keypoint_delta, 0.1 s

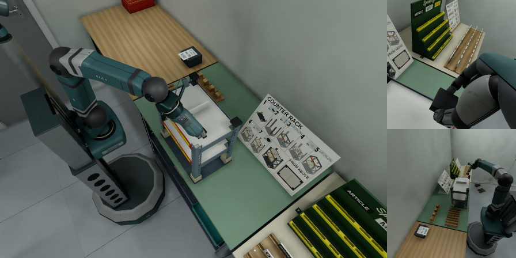R 24 681 431, 30 91 30, 56 8 -83, 19, tips 15 22 124, 15 67 125, 7 45 63. Base. Camera 1908, 0 84 54, 100 0 0

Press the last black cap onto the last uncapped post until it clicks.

R487510467512502482493499506t501518496i503482495m500499500 B500500500
